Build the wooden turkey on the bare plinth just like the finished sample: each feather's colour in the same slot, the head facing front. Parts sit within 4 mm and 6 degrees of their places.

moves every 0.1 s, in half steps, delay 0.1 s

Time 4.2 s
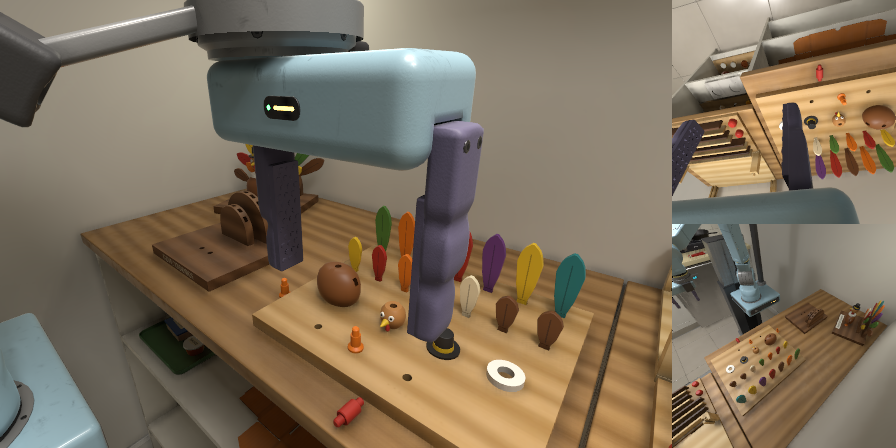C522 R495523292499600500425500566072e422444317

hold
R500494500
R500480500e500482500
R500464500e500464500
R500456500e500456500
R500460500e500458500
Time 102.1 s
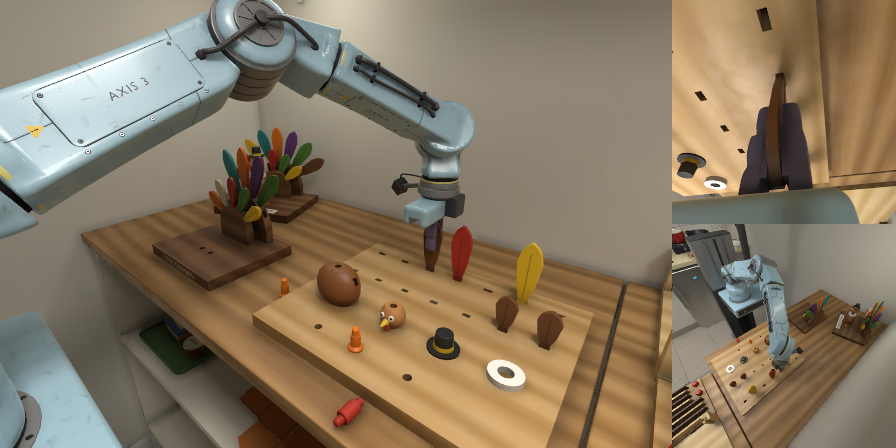C522 R543574400500600499567501575006e474491371

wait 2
R500486500
R497470501
R487454502503500502500
R472450505506500506500
R448458510512502516500
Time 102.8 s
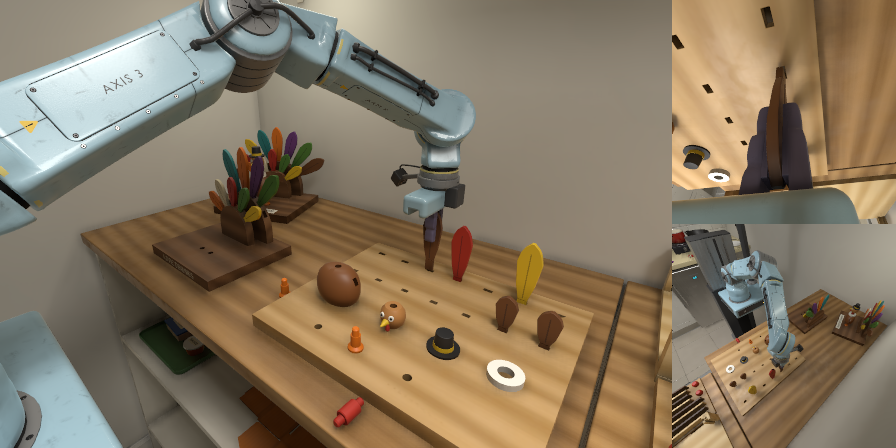C522 R542569401499600501567500575006e472488370

R427474516518502524500
R417482520524500527500
R415484520527500529500
R415486520526500531500
R416486521524500530500
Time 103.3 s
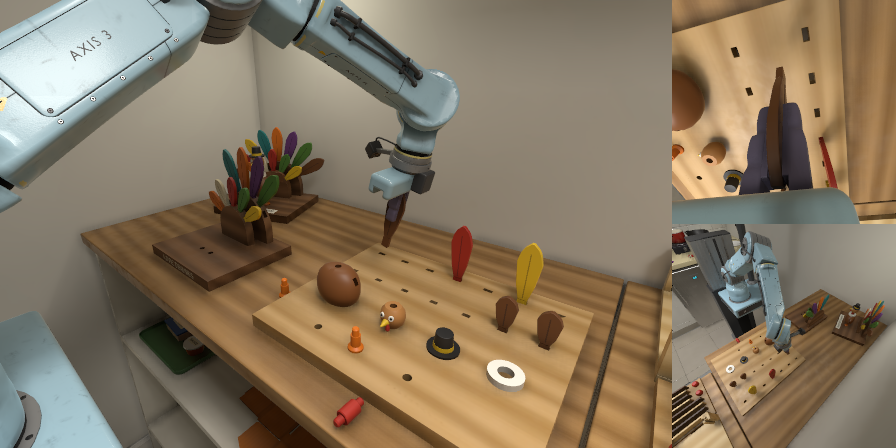C522 R523561405479596518567500574006e467474365

R415488523525500528500
R416490521525502528500
R416490521524502530500
R417490524526500531500e498488487
R416494526527500529500
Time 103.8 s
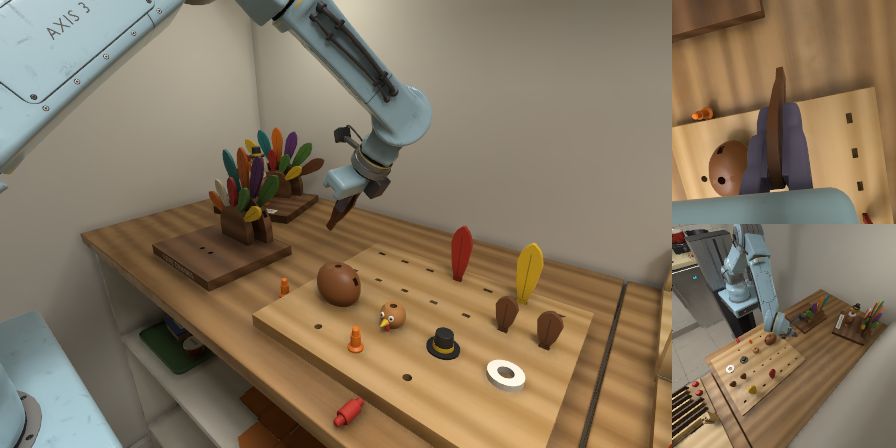C522 R503558410458583538568501573006e466466358

R419498530525500528500
R422504532525500528500
R430512534523502525500
R444516533515502518500
R462518527508500509500
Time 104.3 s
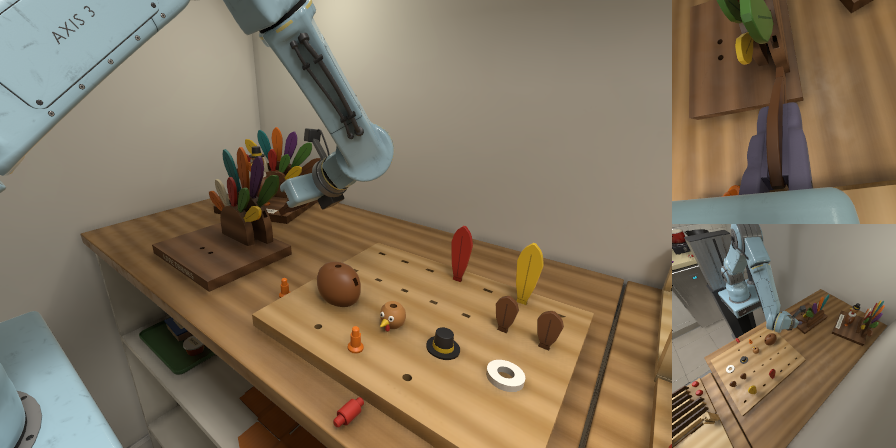C522 R478557419438555556568502573006e467467358

R478516518
R491508508
hold
R499502502
hold
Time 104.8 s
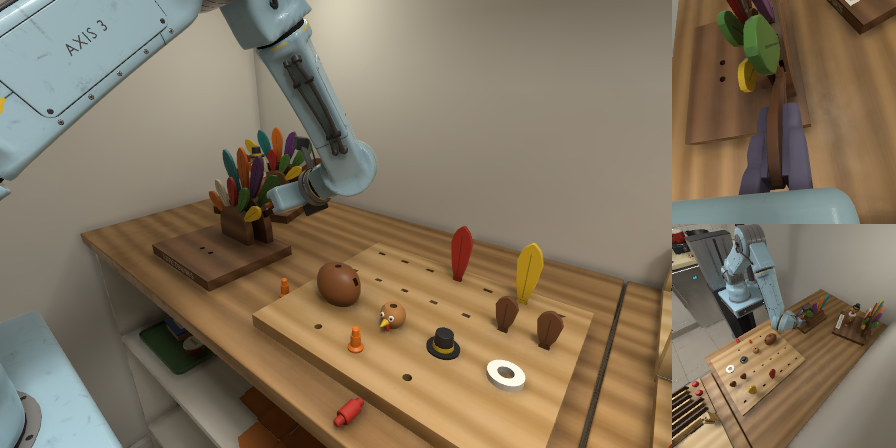C522 R473560424436550558568502573006e467470360

hold
R495502504
R491506508501498498500
R487508511
R489508512
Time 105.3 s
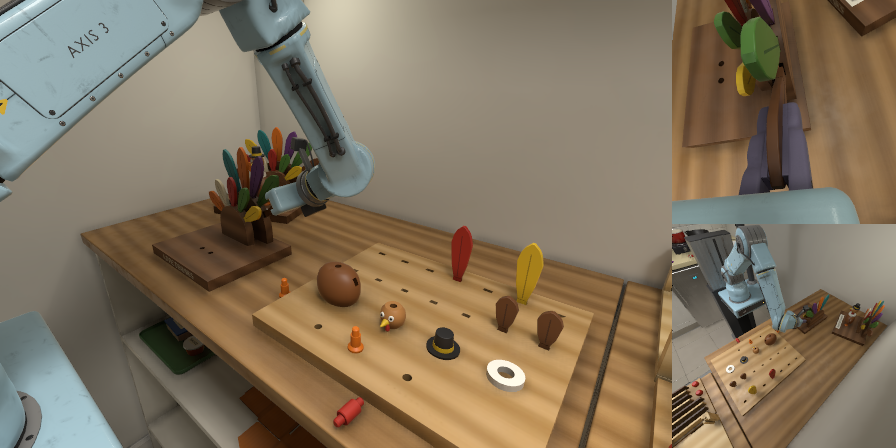C522 R471561425436550558568501574006e467470361

R488510514499498502500
R487512515
R489510512
R493506508500498500500
hold
